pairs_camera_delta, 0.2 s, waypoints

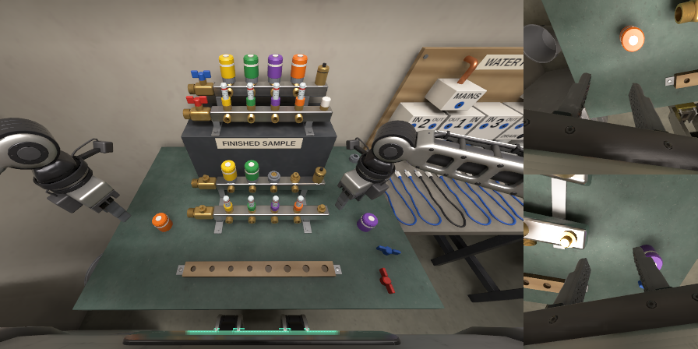R 243 72 484, 0 64 77, 91 -32 27, 57. L -352 88 419, 0 64 77, 91 32 -27, 51. Base. Head 0 50. Camera 1330, 0 -64 -77

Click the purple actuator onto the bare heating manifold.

R: position x=+49 y=+26 z=+8 rotation rx=+0.0 ry=+0.2 rz=-0.1 | L: position x=+0 y=+0 z=+0 | base forward=+0 left=+0 turn_left=+0.0 | head pan=+0.0 tilt=-0.1
